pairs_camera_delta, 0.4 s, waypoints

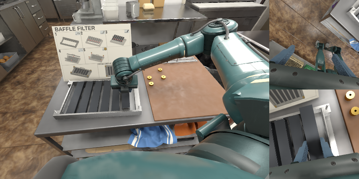R -46 2 605, -2 35 94, 100 -4 4, 35. L -394 142 214, -1 70 72, 87 -36 35, 110. Base. Head -30 46. Camera 491, 0 -69 -72

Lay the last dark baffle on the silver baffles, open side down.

R: position x=+1 y=+12 z=+7 rotation rx=-1.1 ry=+0.0 rz=+0.0 grip=-34 | base forward=+0 left=+0 turn_left=+0.0
